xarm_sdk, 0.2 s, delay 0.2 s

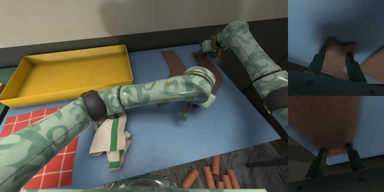R 761 -322 817, 56 9 -83, -16 99 0, 43. L 467 -215 818, 38 -43 -82, 73 68 -1, 43. Base. Camera 209 0 1203, 57 0 -82, 0 -100 0
right.set_servo_cartesian([760.7, -322.2, 817.4, -179.9, 34.2, -170.9])
right.set_gripper_position(330)
left.set_servo_cartesian([467.1, -214.5, 817.5, -179.0, 34.8, 133.4])
left.set_gripper_position(330)
base.move(0.0, 0.0, 0.0)

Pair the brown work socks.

right.set_servo_cartesian([760.3, -322.4, 811.7, -180.0, 33.7, -171.3])
right.set_gripper_position(256)
left.set_servo_cartesian([468.0, -214.9, 812.4, -178.5, 34.4, 133.7])
left.set_gripper_position(212)
base.move(0.1, -0.2, 0.0)
